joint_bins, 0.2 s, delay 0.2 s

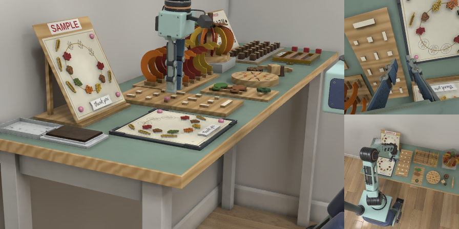R joints -15 35 -21 110 18 36 -21, 504 -25 75, 4 -3 -100, -7 100 -4, 25. Torso joints 335. Base. Camera -104 1221 401, 42 -86 -28, -90 -45 2

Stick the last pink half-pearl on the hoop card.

133 135 129 120 130 130 128 46 128 128 128 128
